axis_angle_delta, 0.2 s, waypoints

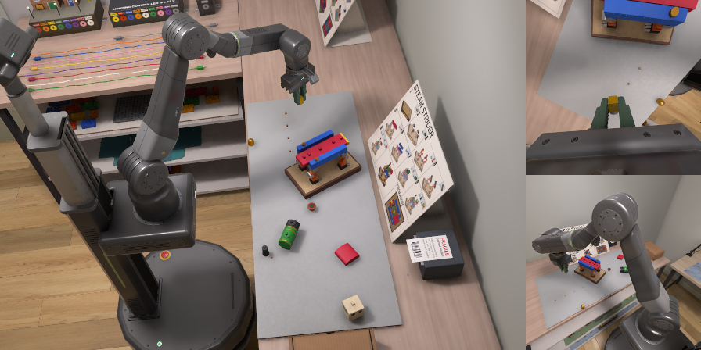R 559 280 183, -1 0 -100, -80 -60 0, 15. Base. Camera 524 -1143 1548, -6 63 -77, 99 -5 -12

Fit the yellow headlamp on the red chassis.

position: 2.4 -3.1 0.0; rotation: 0.00 0.00 -1.00 20.5; gripper: 0.0
base: 0.0 0.0 0.0
